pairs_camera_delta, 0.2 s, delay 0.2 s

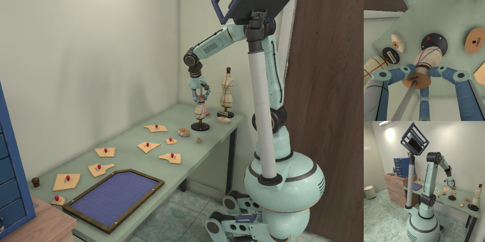R 97 -120 1453, 18 74 65, -98 15 10, 35, tips 0 -28 147, 16 9 143, -26 15 146. Base. Camera 631, 0 -92 -39

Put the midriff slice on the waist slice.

position x=+0 y=+10 z=+4 rotation rx=-0.1 ry=+0.0 rz=+0.1 grip=-16 thumb thumb_x=+0 thumb_y=+9 thumb_z=-3 index index_x=+0 index_y=+0 index_z=+1 middle middle_x=+9 middle_y=-11 middle_z=-4 | base forward=+0 left=+0 turn_left=+0.0
